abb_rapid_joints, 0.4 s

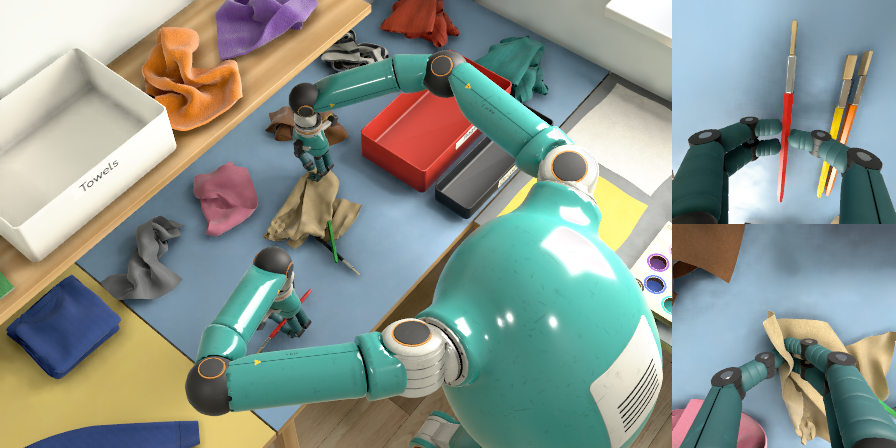R joints 121 41 -102 61 -69 73 43, 632 -111 32, -3 1 -100, -100 1 3, 0, tips 0 -5 143, 12 6 145, -12 6 145. L joints 101 79 -83 126 -95 74 76, 423 223 15, 1 -1 -100, 100 9 1, 6, tips 0 13 129, 12 -10 130, -12 -10 131. Torso joints 367. Base. Camera -264 768 1614, 39 -41 -82, -76 -65 -4
T_ROB_R: MoveAbsJ [120.9,40.7,-102.0,61.5,-69.0,72.8,42.7], vmax, fine, tool0;
T_ROB_R: g_MoveTo 0.0;
T_ROB_R: Set_thumb [0.0,-5.0,143.1];
T_ROB_R: Set_index [11.5,6.5,144.9];
T_ROB_R: Set_middle [-11.5,6.4,145.0];
T_ROB_L: MoveAbsJ [100.8,79.2,-82.8,125.6,-95.5,73.7,75.9], vmax, fine, tool0;
T_ROB_L: g_MoveTo 5.6;
T_ROB_L: Set_thumb [0.0,12.8,129.4];
T_ROB_L: Set_index [11.5,-9.7,130.3];
T_ROB_L: Set_middle [-11.5,-10.0,130.8];
Set_torso [366.6];
Set_base [0.0,0.0,0.0];

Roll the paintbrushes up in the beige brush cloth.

T_ROB_R: Set_thumb [0.0,3.9,138.4];
T_ROB_R: Set_index [11.5,-2.1,141.1];
T_ROB_R: Set_middle [-11.5,-2.6,140.9];
T_ROB_L: MoveAbsJ [100.1,80.3,-82.9,125.5,-95.7,73.1,71.5], vmax, fine, tool0;
T_ROB_L: g_MoveTo 0.0;
T_ROB_L: Set_thumb [0.0,10.2,127.9];
T_ROB_L: Set_index [11.5,-8.7,129.9];
T_ROB_L: Set_middle [-11.5,-7.4,129.6];
Set_base [0.0,0.1,0.0];
